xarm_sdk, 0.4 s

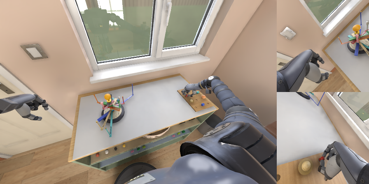R 424 -641 27, 2 1 -100, 80 60 2, 3, tips 18 33 106, 18 58 107, 7 43 71, -9 40 63, -21 39 56. L 501 252 270, 2 -1 -100, -94 33 -2, 20, tips 15 -22 125, 15 -72 126, 6 -43 74, -10 -40 66, -21 -39 60. Base. Head -26 46. Camera 123 -35 624, 63 -30 -72, -43 -90 0
right.set_servo_cartesian([424.3, -641.0, 27.4, 178.8, 0.2, 126.7])
right.set_gripper_position(25)
right.move_thumb(17.9, 33.0, 105.7)
right.move_index(18.3, 58.3, 107.3)
right.move_middle(6.7, 43.3, 70.9)
right.move_ring(-9.5, 40.1, 63.0)
right.move_little(-20.9, 39.5, 56.5)
left.set_servo_cartesian([501.2, 251.7, 269.8, -178.8, -0.2, -109.5])
left.set_gripper_position(178)
left.move_thumb(14.7, -22.4, 124.7)
left.move_index(15.2, -71.8, 126.1)
left.move_middle(5.9, -43.2, 73.6)
left.move_ring(-9.7, -40.3, 65.7)
left.move_little(-21.1, -39.0, 59.5)
base.move(0.0, 0.0, 0.0)
head.move(-25.7, 45.9)

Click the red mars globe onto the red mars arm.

right.set_servo_cartesian([436.0, -578.0, 70.0, 178.8, 0.2, 126.7])
right.set_gripper_position(0)
right.move_thumb(17.9, 40.0, 102.7)
right.move_index(19.5, 50.3, 104.4)
right.move_middle(6.7, 43.3, 65.8)
right.move_ring(-9.5, 40.2, 59.1)
right.move_little(-20.8, 40.1, 53.1)
left.set_servo_cartesian([501.0, 252.1, 269.8, -178.7, -0.2, -109.5])
left.set_gripper_position(179)
left.move_thumb(14.8, -21.7, 124.7)
left.move_index(15.0, -72.0, 126.0)
left.move_middle(5.8, -43.4, 73.9)
left.move_ring(-9.7, -40.3, 65.4)
left.move_little(-20.8, -38.9, 59.5)
head.move(-25.9, 45.9)
